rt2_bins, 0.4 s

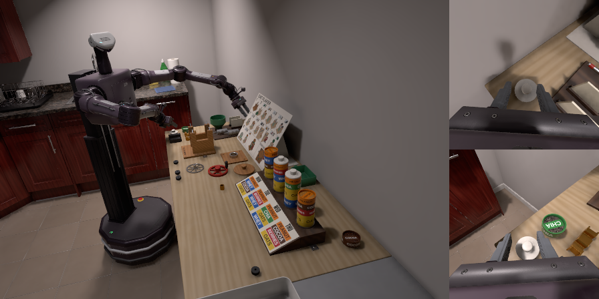R 305 195 60, 10 76 -64, 99 -13 0, 48. L 749 450 59, 62 -17 -77, -26 -97 0, 48. Base. Camera 1170 -1356 735, -28 85 -45, 96 28 -7

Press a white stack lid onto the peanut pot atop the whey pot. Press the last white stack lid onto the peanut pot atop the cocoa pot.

0 127 129 125 127 128 128 145 128 128 126 128 128 128 144 128 128 128
